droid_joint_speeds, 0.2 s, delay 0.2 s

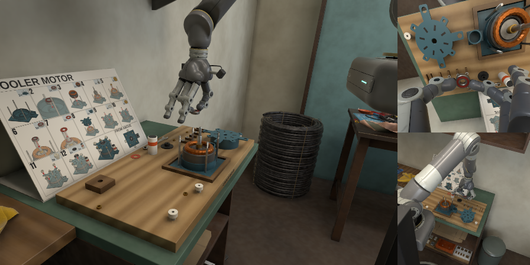R joints 41 47 29 103 -46 45 -74, 578 -180 150, 1 -1 -100, 35 94 0, 24, tips 0 -26 158, 30 101 173, 0 21 160, -30 102 173. Torso joints 885. Camera 305 635 379, 28 -90 -34, -95 -32 6

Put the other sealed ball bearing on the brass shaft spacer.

[-0.26, -0.33, 0.07, 0.48, 0.09, -0.20, 0.50, 0.94, 0.000, 0.000, 0.000, 0.000, 0.000, 0.000, 0.000, 0.000, 0.000, 0.000, 0.000, 0.000, 0.001]
